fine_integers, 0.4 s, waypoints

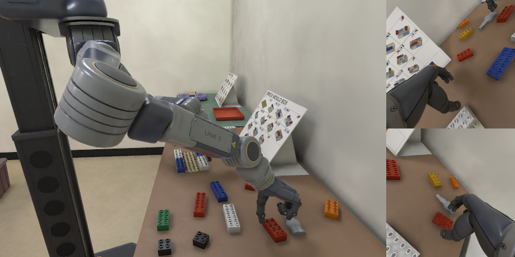R 459 -442 53, 0 0 -100, 99 -11 0, 58, tips 15 11 125, 23 83 125, 7 83 126, -10 41 66, -22 39 60. L 476 -95 57, 0 1 -100, -86 52 1, 58, tips 15 -10 125, 23 -84 125, 6 -83 125, -10 -40 66, -21 -39 59. Base. Camera 97 -820 465, 33 89 -32, 93 -36 -3
45906,-44223,5252,23422,20887,-44,5751,1544,1069,12487,2348,8332,12533,663,8308,12558,-1022,4067,6619,-2169,3872,5985,47567,-9458,5701,-15403,27346,148,5838,1497,-1009,12477,2344,-8351,12547,629,-8342,12532,-1007,-4013,6581,-2110,-3913,5947,0,0,0

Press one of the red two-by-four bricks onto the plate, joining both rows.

45887,-44180,5240,23425,20891,-32,5736,1547,1062,12487,2325,8294,12528,660,8313,12554,-1028,4072,6568,-2141,3867,5988,54099,-22967,5278,-11936,28983,18,5851,1506,-986,12476,2321,-8338,12541,625,-8328,12531,-1011,-4016,6594,-2153,-3975,5916,-3,4,-1
